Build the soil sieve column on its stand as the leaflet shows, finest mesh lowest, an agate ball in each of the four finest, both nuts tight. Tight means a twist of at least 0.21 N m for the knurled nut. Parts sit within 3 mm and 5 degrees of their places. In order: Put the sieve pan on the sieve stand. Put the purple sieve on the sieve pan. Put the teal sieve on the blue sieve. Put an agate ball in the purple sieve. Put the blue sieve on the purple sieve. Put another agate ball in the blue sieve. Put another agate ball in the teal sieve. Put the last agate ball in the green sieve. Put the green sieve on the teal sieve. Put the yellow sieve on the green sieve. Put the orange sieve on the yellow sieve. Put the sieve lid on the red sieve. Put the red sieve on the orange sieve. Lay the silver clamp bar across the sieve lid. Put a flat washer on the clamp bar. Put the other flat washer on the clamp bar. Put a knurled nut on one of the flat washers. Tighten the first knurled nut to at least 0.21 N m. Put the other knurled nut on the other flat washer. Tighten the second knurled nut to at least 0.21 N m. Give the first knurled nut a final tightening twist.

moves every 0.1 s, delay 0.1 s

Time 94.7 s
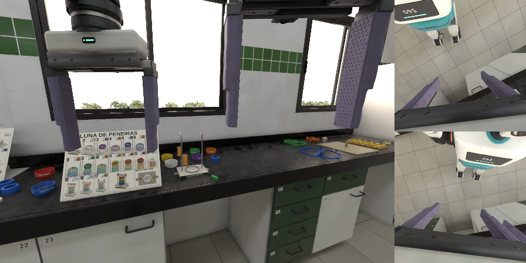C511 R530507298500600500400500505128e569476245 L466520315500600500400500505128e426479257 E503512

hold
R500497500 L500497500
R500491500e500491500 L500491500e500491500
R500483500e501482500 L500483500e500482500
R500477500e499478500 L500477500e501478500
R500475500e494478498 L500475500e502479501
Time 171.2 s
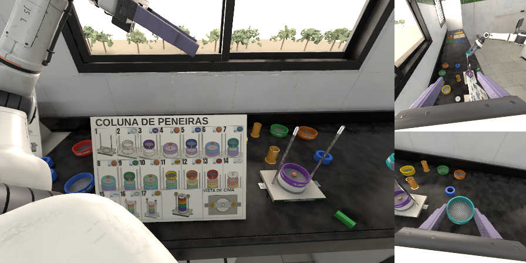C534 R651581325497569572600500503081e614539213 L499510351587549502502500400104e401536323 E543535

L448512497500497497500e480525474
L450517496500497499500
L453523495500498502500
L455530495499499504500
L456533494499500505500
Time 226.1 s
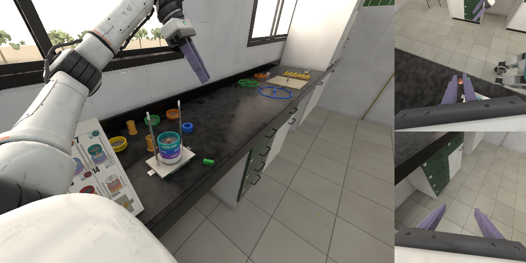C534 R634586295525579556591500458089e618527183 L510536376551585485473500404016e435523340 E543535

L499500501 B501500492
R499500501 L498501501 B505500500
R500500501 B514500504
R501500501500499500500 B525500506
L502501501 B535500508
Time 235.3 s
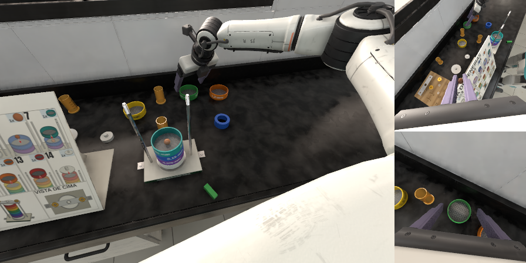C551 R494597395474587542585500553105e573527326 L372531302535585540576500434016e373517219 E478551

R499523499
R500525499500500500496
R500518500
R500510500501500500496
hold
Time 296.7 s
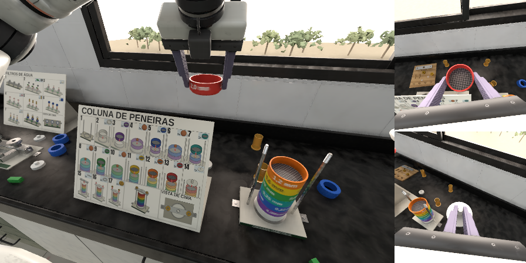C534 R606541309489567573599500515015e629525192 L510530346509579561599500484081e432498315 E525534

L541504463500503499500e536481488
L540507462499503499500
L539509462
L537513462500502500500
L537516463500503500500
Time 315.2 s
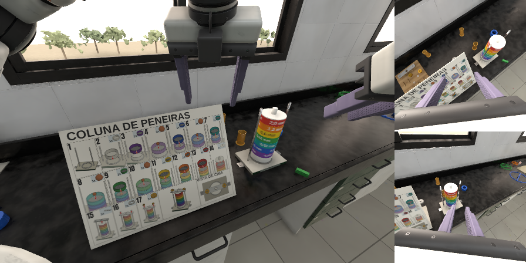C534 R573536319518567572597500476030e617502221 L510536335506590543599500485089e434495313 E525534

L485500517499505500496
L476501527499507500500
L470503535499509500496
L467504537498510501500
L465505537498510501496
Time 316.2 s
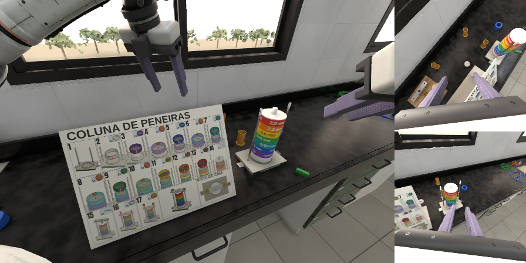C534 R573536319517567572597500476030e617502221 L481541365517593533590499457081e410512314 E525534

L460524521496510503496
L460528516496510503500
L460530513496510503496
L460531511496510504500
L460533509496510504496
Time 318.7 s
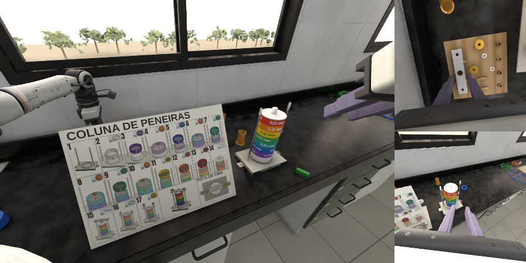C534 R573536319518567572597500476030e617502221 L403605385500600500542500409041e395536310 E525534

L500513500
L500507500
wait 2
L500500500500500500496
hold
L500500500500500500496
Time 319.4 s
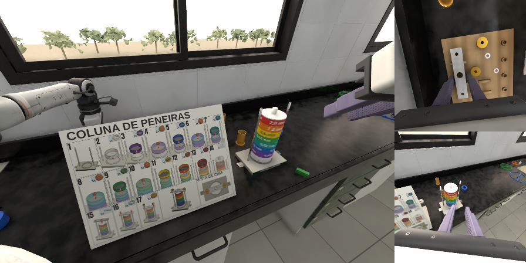C534 R573536319518567572597500476030e617502221 L403611385500600500542500409041e394538310 E525534

hold
L500500500500500500496
hold
L500500500500500500496
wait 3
L500488500500500500496
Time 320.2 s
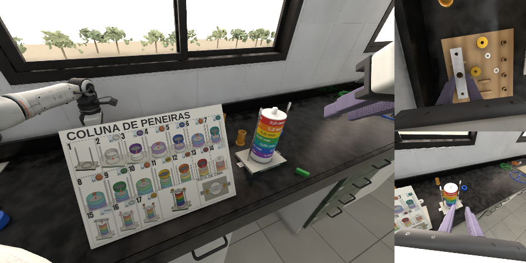C534 R573536319518567572597500476030e617502221 L403611385500600500542500409032e394538310 E525534

L501474500500500500505
L507464499500498500500
L513461498499496500500
L523461497499494500500
L531461496500492500500e506485504
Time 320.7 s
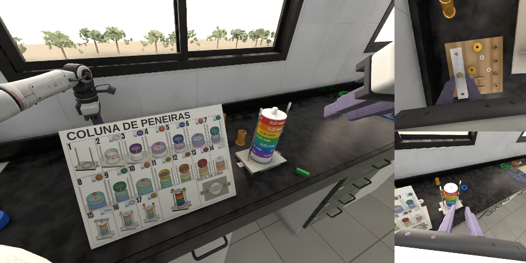C534 R573536319518567572597500476030e617502221 L406598384500600500545500411032e395534310 E525534

L535462494500492500500e507484504
L536463493500492500500
L535465493499491500500
L536464493499491500500
L536464492500492499500
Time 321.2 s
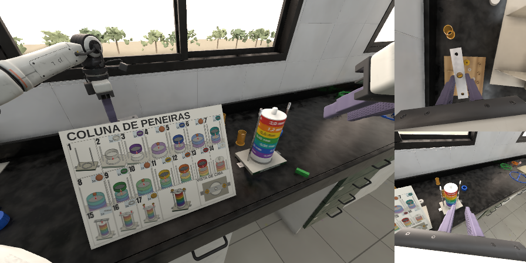C534 R573536319518567572597500476030e617502221 L424577381500600500558500419032e399527312 E525534

L536464491500492499500
L535464490500492500500
L535464490500492500500e520479506
L536464490500492500500e522473503
L535464490500491500500e524468501
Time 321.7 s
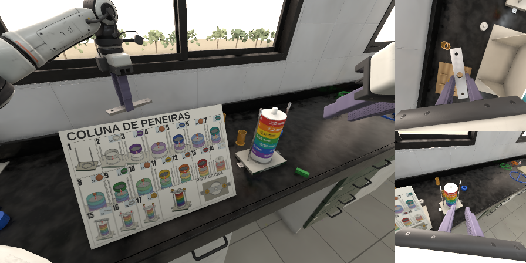C534 R573536319518567572597500476030e617502221 L445556375500600500572500430032e410515316 E525534

L534465490500492500500e525466497
L531468491500492499500e525467495
L524475493500494499500e520477496
L515483496500496500500
L507492498
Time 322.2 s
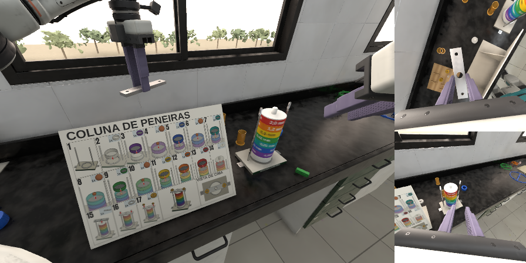C534 R573536319518567572597500476030e617502221 L460540371500600500580500440032e420502314 E525534

hold
hold
hold
B500500497
B502500487
B504500474
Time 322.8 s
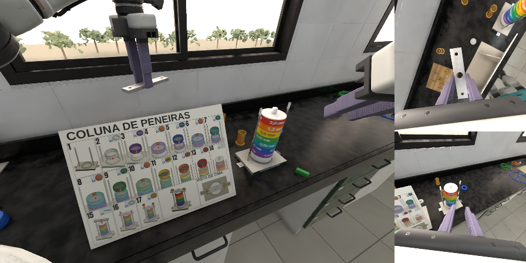C534 R573536319518567572597500476030e617502221 L462538370500600500581500441032e423501314 E525534

R502500500 L502500500 B505500460
L503500500 B507500449
R501500499 L502499500 B508499439
B509499432
R501500499 B510499428
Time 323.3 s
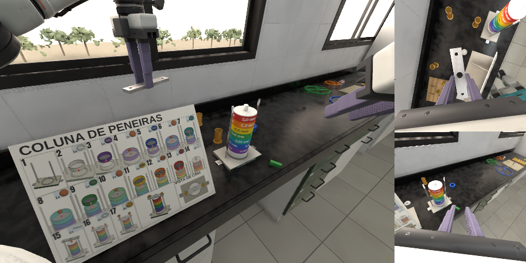C534 R573536319518567572597500476030e617502221 L463538370500600500581500441032e423501314 E525534

B510500426
L500500500 B510500427
B509499431
R500500500 B508499438
B507500447
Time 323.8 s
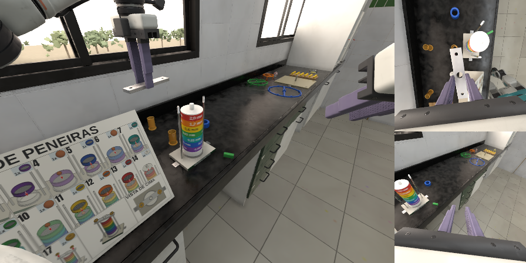C534 R573536319517567572597500476030e617502218 L463538370500600500581500441032e426501316 E525534

R499500500 B506500458
L498499500 B504500471
B502500485
R498500500 L498499499
hold
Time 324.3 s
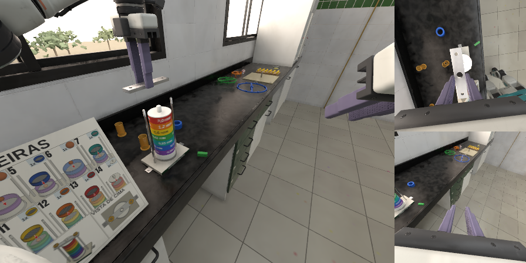C534 R573536319517567572597500476030e617502221 L463538370499600500581500441032e423501314 E525534

hold
R501500500
hold
hold
hold
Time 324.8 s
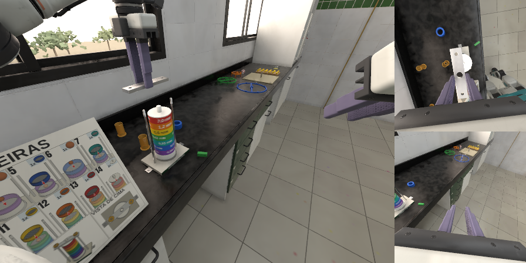C534 R573536319518567572597500476030e617502221 L462538370500600500581500441032e422501314 E525534

L509507505
L519513510
L523513509
L523509503
L516502491
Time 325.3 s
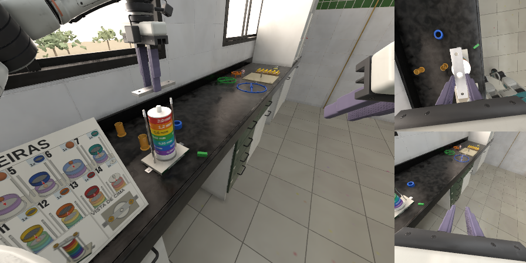C534 R573536319518567572597500476030e617502221 L469542373500600499581500441032e428502316 E525534

L508498483
L503504485
L501514491
L500512496
L500504499
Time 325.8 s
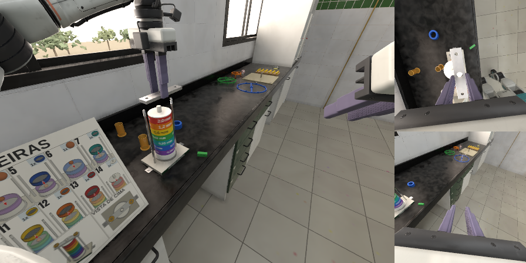C534 R573536319518567572597500476030e617502221 L474546367500600500581500441032e425503316 E525534

hold
hold
L490504507500499500500
L482508513
L485511511
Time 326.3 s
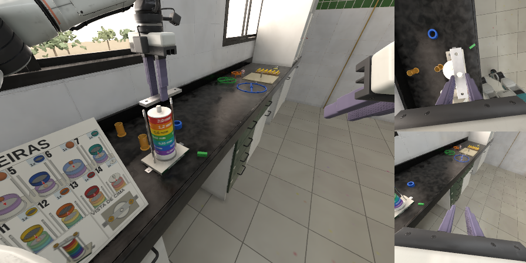C534 R573536319517567572597500476030e617502221 L472548368500600500581500442032e423504316 E525534

L494513505
L499512501
L500510500
L500506500
hold
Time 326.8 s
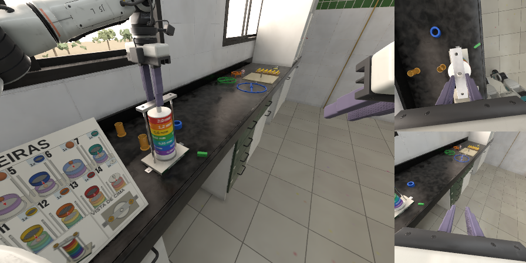C534 R573536319518567572597500476030e617502221 L468554371500600500582500442032e421507317 E525534

hold
hold
L499504500
L499509500
L500511500
L501510500
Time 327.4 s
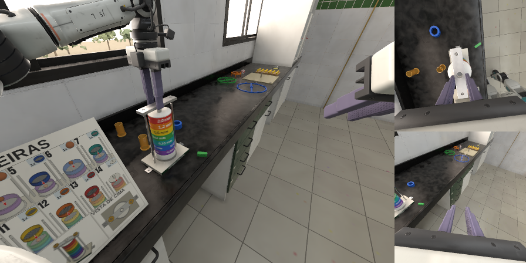C534 R573536319518567572597500476030e617502221 L468557371500600500582500442032e420508317 E525534

L500510500
L500510500500499500514
L500506500
hold
hold
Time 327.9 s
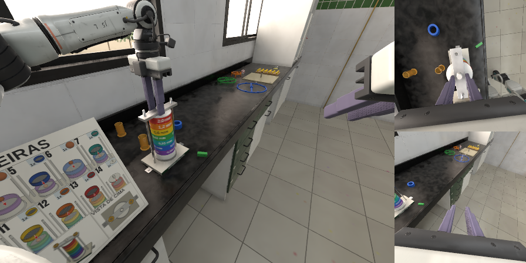C534 R573536319518567572597500476030e617502221 L468562371500600500582500443032e418510318 E525534

hold
L500500500
L500498500
L500488500e504492498
L500476500
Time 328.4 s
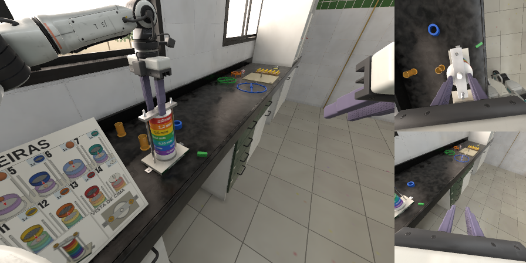C534 R573536319518567572597500476030e617502221 L468561371500600500582500443046e418510317 E525534

L500465500
L500461501501500500500
L499469508502498499500
L496481516504495498500
L491497523505492497500
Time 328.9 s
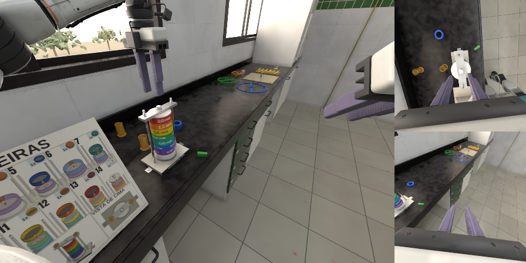C534 R573536319518567572597500476030e617502221 L468544374501600502583500445046e424503316 E525534

L485506525506490497500
L478505513503488499500
L473497497498488501500
L471489484496487502500
L472485476495485502500
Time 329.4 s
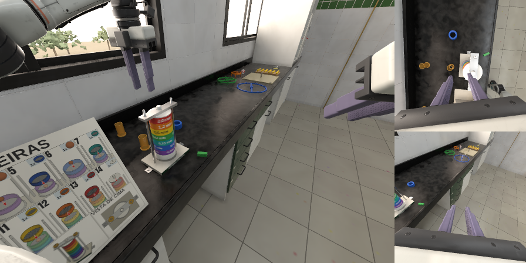C534 R573536319518567572597500476030e617502221 L457543379502600506593500463046e421504316 E525534

L477486477495488501500
L485490483496492501500
L493495491498495501500
L498499497
hold
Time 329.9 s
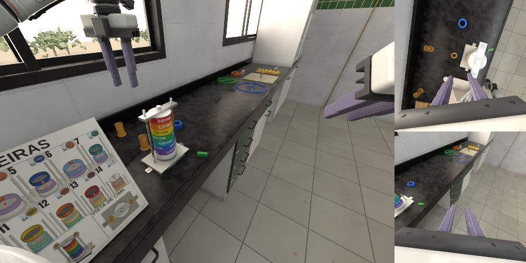C534 R573536319518567572597500476030e617502221 L448538371500600500598500479046e414503312 E525534

hold
B499500503
B498500513
B497500526
L498500500 B495500540
R498500501 L498500500 B493500551
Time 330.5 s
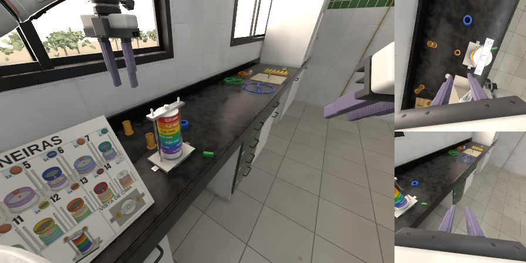C534 R573536319517567572597500476030e617502220 L448538371500600500598500479046e416503313 E525534

L498500499 B492499561
B491499568
B490499572
B490500573
R499499500 B490500573
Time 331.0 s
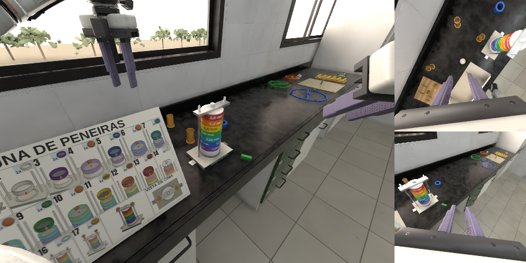C534 R573536320518567572597500476030e617501219 L448538370500600500598500479046e417503314 E525534

B491499569
R500500500 B492499563
B493500554
B494500543
R501500500 B496500530
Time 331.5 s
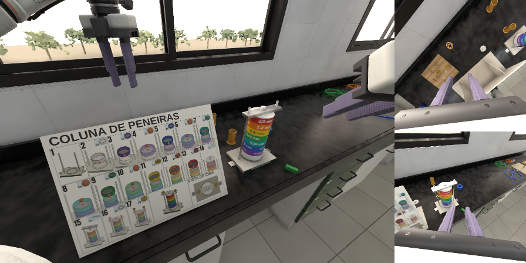C534 R573536320518567572597500476030e617501220 L448538370500600500598500479046e415503313 E525534

R502500499 B498500517
L503500501
L502500501
hold
R500500499
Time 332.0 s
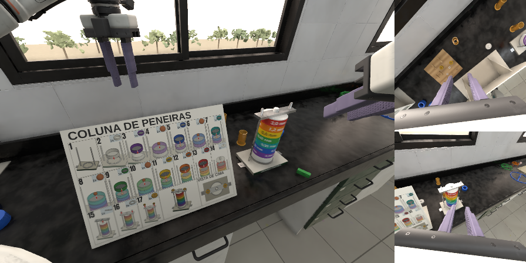C534 R573536319518567572597500476030e617502221 L448538371500600500598500479046e414503312 E525534

hold
R500500500
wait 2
L498509501500496500500
L496519502500492500496
L492530503500487500500
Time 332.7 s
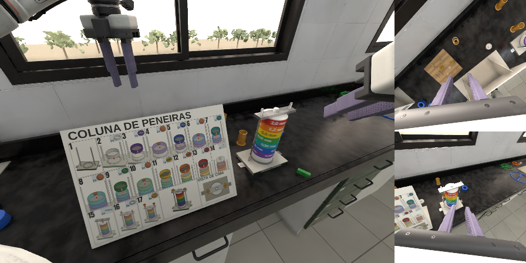C534 R573536319518567572597500476030e617502221 L448539371500600500598500481046e413503312 E525534

L491538504500484500496
L490541504500482500496
L490541504500482500500
L489540504500482500500
L489540503500482499496
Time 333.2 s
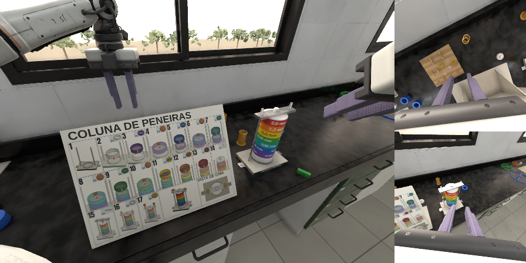C534 R573536319517567572597500476030e617502221 L443559373499600500599501511039e405512312 E525534

L489539502500482499496
L488538501500482500496e488512495
L488537500500482500496
L487536499501482500496
L485536497500482500496
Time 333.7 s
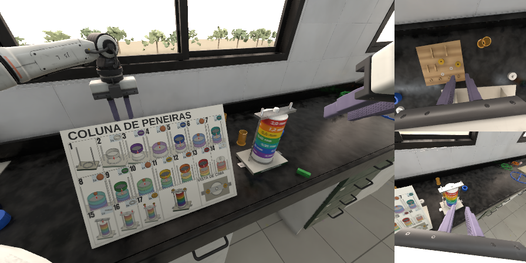C534 R573536319517567572597500476030e617502221 L437580374500600500590500544029e398520310 E525534

L484536496500482500495
L484536495500483500500
L484535494500483500500
L486529495500486500500
L489521496500490500500
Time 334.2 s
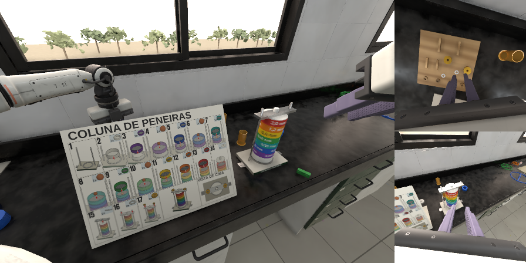C534 R573536319517567572597500476030e617502221 L428600372500600500570500571022e392528306 E525534

L495511498500495500500
hold
L500500500
hold
L499501500
L499511500
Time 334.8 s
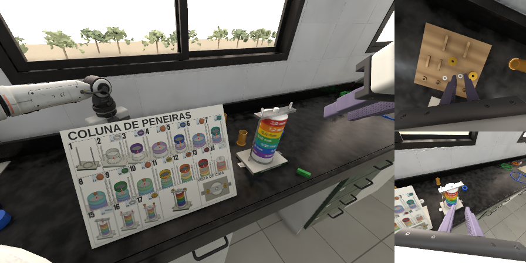C534 R573536319518567572597500476030e617502221 L425606371500600500563500578022e390531305 E525534

L499520500
R500500500 L499519500
L500512501
hold
L500501500
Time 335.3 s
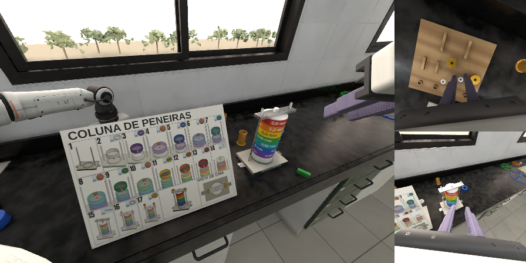C534 R573536319518567572597500476030e617502221 L425613371500600500563500577022e390532306 E525534

hold
hold
L500501499500500500496
hold
hold
L500501500
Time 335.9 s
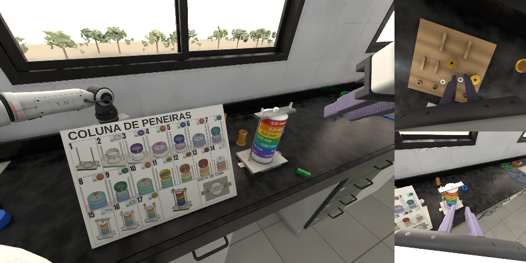C534 R573536319518567572597500476030e617502221 L425613371500600500563500577022e390532306 E525534

L500501500500500500496
hold
L499501500500500500496
hold
L499501500500499500496
L500501500500499500505
L500501500500500500500
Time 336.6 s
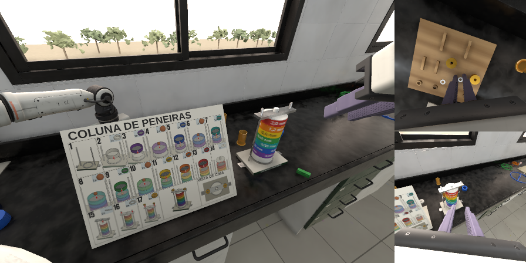C534 R573536319518567572597500476030e617502221 L425613371500600500563500578014e390532306 E525534

hold
hold
L500488500
L500473500
L504460501500499500500
L509454502500497500500
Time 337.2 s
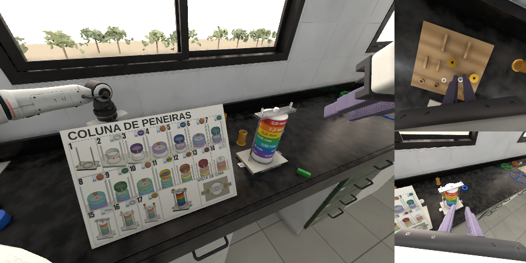C534 R573536319518567572597500476030e617502221 L425608371500600500563500578014e390532305 E525534

L515452503500494500500
L519451503499493500500
L521451503499493501500
L521451502500493501500
L521451502500493500500e519476508
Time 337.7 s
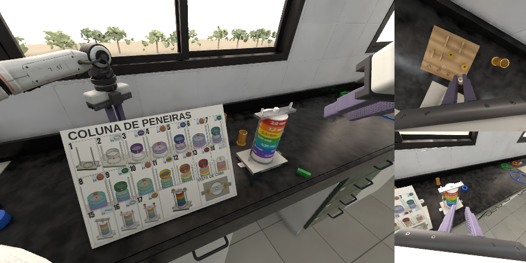C534 R573536319518567572597500476030e617502221 L433582372500600500555500584014e395524308 E525534

L520451501500493500500e521474507
L520450500500493500500
L520450500500493500500
L518451500500494500500
L517455499500494500500
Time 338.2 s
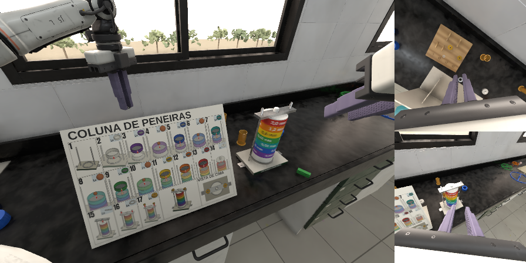C534 R573536319518567572597500476030e617502221 L444554372500600500543500590014e406511312 E525534

L514465499500495500500
L509477500500497500500
L504489500
L501497500500499500500
hold
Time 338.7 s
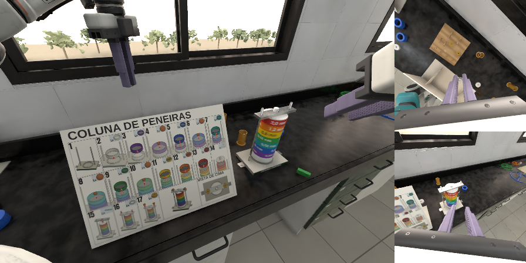C534 R573536319518567572597500476030e617502221 L450538372500600500536500593014e416503313 E525534

hold
B500500499
B501500493
B503500482
B504500470
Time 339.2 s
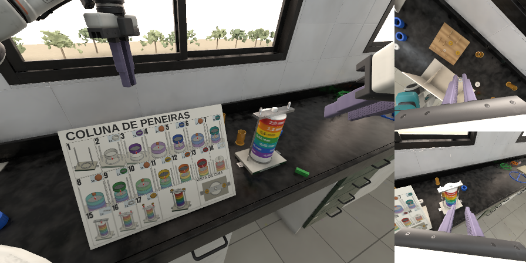C534 R573535319518567572597500476030e617502222 L450538372500600500535500594014e416503312 E525534

R502501500 L502500501 B506500458
B507500447
R501500499 L502500500 B509499438
L502500500 B510499431
L502499500500501500500 B510499427
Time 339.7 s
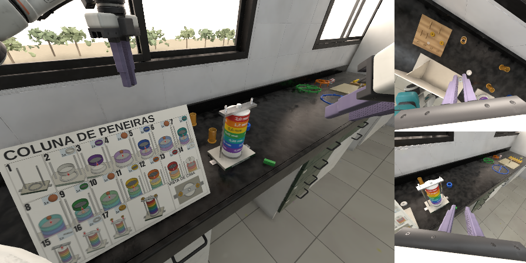C534 R573536319518567572597500476030e617502221 L451538372500600500535500593014e417503313 E525534

R501500500 B510499424
L500500500 B510499424
B510500426
B509500431
B509500437
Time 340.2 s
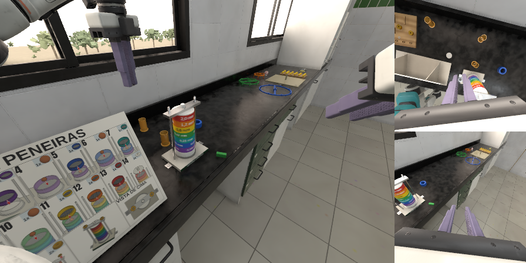C534 R573536319517567572597500476030e617502221 L451538372500600500536500593014e417503313 E525534

B508499445
R499500500 L499500500 B506499455
B504500467
L498500499 B503500480
R498499501 B501500492
